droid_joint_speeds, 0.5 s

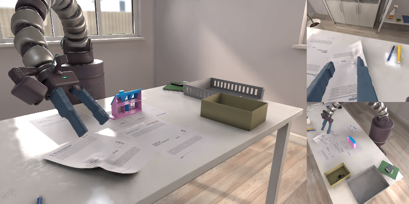R joints 28 20 8 17 -134 -13 -101, 735 -301 104, 65 19 -73, 37 -93 9, 85. Torso joints 113. Camera 1324 -534 381, -73 61 -31, 64 77 0

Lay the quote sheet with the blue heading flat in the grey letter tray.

[0.16, -0.06, 0.01, 0.10, -0.15, 0.04, -0.18, 0.27, 0.000]
